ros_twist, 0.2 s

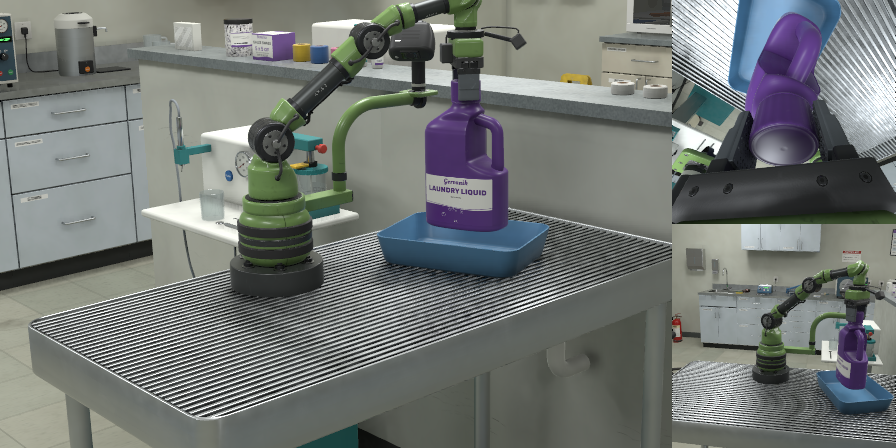R 160 350 341, 0 0 -100, 80 -61 0, 57. Camera 1646 -1213 649, -75 62 -25, 64 76 -3

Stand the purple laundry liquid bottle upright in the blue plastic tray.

twist: {linear: {x: 0.003, y: 0.000, z: -0.063}, angular: {x: 0.00, y: 0.00, z: 0.00}}
gripper: {position: 0.047}
